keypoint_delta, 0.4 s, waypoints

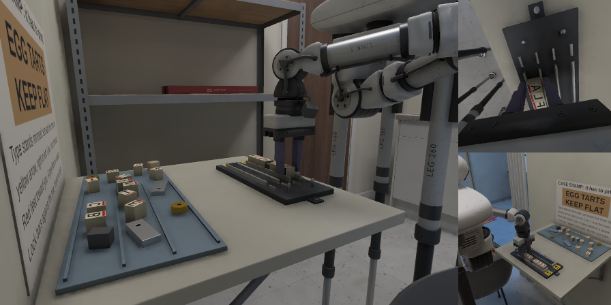R 133 157 602, 0 100 -1, -89 -1 -46, 35. Base. Camera 194, 0 20 98, 100 2 0

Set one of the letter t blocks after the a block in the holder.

R497475499501500498499500502 B500500500
